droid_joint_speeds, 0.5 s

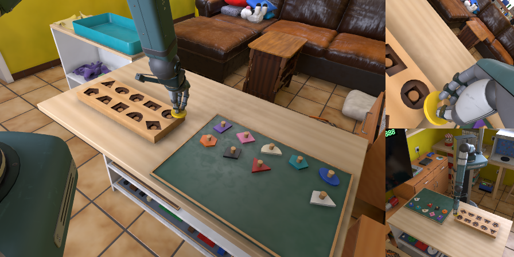R joints 35 56 104 -17 0, 534 -319 81, 0 0 -100, 82 -58 0, 8, tips 15 36 125, 24 60 125, 6 59 126. Torso joints 729. Base. Camera -133 -208 559, 74 -18 -64, -20 -98 5

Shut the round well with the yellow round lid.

[-0.12, 0.04, -0.09, 0.05, 0.00, 1.00, 0.000, 0.000, 0.000, 0.000, 0.000, 0.000, 0.000, 0.000, 0.000, 0.000, 0.000, 0.000, 0.000]
